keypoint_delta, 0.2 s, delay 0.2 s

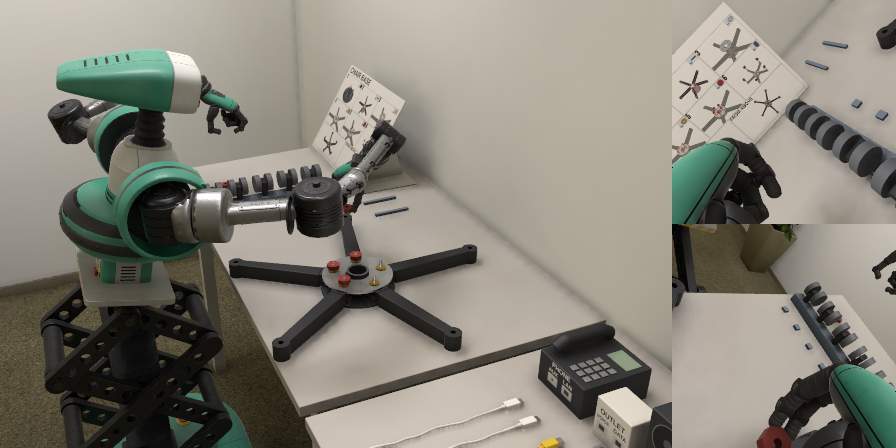R 5 813 1656, -1 100 1, -81 -2 58, 21, tips 16 29 124, 24 66 125, 7 64 125, -10 43 56, -22 42 51. L -333 772 2056, 1 100 1, -99 1 -11, 21, tips 17 -22 107, 17 -72 108, 7 -44 75, -9 -40 66, -22 -39 60. Base. Camera 954, -1 46 89, 100 3 0

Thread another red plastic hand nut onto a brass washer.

R533502448493499515507500469t502519494i498490497m500490496r500500500l501500500 L500500500t499499500i500501500m499500500r500501500l500500499 B500500500
